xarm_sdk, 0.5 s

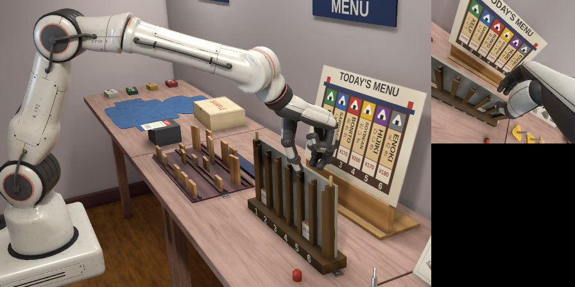R 679 -242 232, 2 0 -100, 100 -1 2, 28, tips 21 42 177, 34 90 178, 9 93 178, -14 57 88, -31 56 80. Base. Camera 64 -1206 732, 34 87 -36, 92 -39 -8
arm.set_servo_cartesian([679.2, -241.6, 232.5, 179.1, 0.0, 89.2])
arm.set_gripper_position(175)
arm.move_thumb(21.0, 42.3, 176.6)
arm.move_index(33.8, 90.0, 178.1)
arm.move_middle(8.5, 93.4, 178.0)
arm.move_ring(-13.8, 56.7, 87.6)
arm.move_little(-30.6, 55.6, 79.6)
base.move(0.0, 0.0, 0.0)

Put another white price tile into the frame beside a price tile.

arm.set_servo_cartesian([660.8, -203.7, 256.9, 179.1, 0.0, 89.2])
arm.move_thumb(21.1, 41.9, 176.6)
arm.move_index(33.8, 90.2, 178.0)
arm.move_middle(8.6, 91.7, 178.2)
arm.move_ring(-13.8, 57.7, 92.6)
arm.move_little(-29.8, 55.7, 84.2)
base.move(0.1, -0.1, 0.0)
